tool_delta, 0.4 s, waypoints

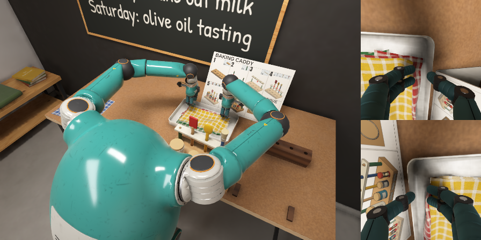R 246 772 819, 12 97 22, -45 25 -86, 20, tips 0 -19 145, 12 18 146, -12 18 146. L 74 769 906, 13 97 22, 45 -26 85, 20, tips 0 19 146, 12 -18 147, -12 -18 146. Base. Camera 828, 0 71 70, 100 0 0

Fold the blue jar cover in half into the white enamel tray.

R501487483501500500501t500500500i500501501m500500500 L499513484t500500500i500499500m500500500 B500500500
